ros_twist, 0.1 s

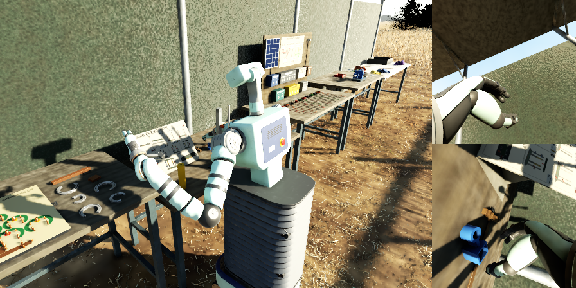R 674 -327 81, 47 -53 -70, 74 67 0, 53, tips 13 6 105, 20 72 105, 6 72 105. L 351 511 455, 89 -39 -22, -33 -24 -91, 33, tips 13 -17 104, 20 -62 105, 6 -62 105. Base. Camera -591 1046 883, 60 -69 -41, -76 -65 -2

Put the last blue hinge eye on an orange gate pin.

right_twist: {linear: {x: 0.016, y: -0.026, z: -0.122}, angular: {x: 0.04, y: 0.00, z: 0.01}}
right_gripper: {position: 0.053}
right_thumb: {thumb_x: 0.000, thumb_y: 0.000, thumb_z: 0.000}
right_index: {index_x: 0.000, index_y: 0.000, index_z: 0.000}
right_middle: {middle_x: 0.000, middle_y: 0.000, middle_z: 0.000}
left_twist: {linear: {x: -0.004, y: -0.002, z: 0.002}, angular: {x: 0.00, y: 0.00, z: 0.00}}
left_gripper: {position: 0.033}
left_thumb: {thumb_x: 0.000, thumb_y: 0.000, thumb_z: 0.000}
left_index: {index_x: 0.000, index_y: 0.000, index_z: 0.000}
left_middle: {middle_x: 0.000, middle_y: 0.000, middle_z: 0.000}
cmd_vel: {linear: {x: 0.000, y: 0.000}, angular: {z: 0.00}}
